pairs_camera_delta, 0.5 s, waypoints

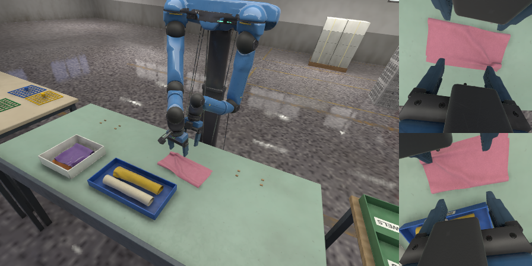R -106 86 979, -1 72 69, 84 39 -39, 77. L -55 43 1047, -20 92 33, -84 -33 42, 77. Base. Camera 824, 8 -81 -58

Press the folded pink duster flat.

R: position x=-8 y=+80 z=+57 | L: position x=-8 y=+79 z=+57 | base forward=+0 left=+0 turn_left=+0.0
